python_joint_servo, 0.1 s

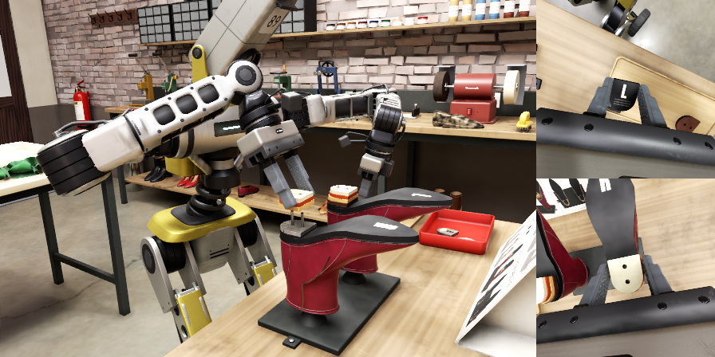R joints 91 41 -68 118 -104 94 56, 453 -111 240, 48 15 -86, 30 -95 0, 48. L joints 102 79 -103 133 106 -90 -99, 266 268 105, -22 -12 -97, -47 88 -1, 37. Torso joints 332. Base. Camera 982 -568 462, -77 58 -26, 61 79 -4
right.servo_j([1.593, 0.718, -1.178, 2.068, -1.813, 1.643, 0.984])
right.gripper.move(0.048)
left.servo_j([1.787, 1.386, -1.798, 2.314, 1.845, -1.569, -1.733])
left.gripper.move(0.037)
torso.move(0.332)
base.move(0.000, 0.000, 0.000)

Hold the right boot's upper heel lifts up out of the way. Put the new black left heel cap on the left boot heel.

right.servo_j([1.596, 0.804, -1.140, 1.993, -1.768, 1.623, 0.818])
right.gripper.move(0.035)
left.servo_j([1.851, 1.366, -1.717, 2.296, 1.958, -1.582, -1.402])
left.gripper.move(0.026)
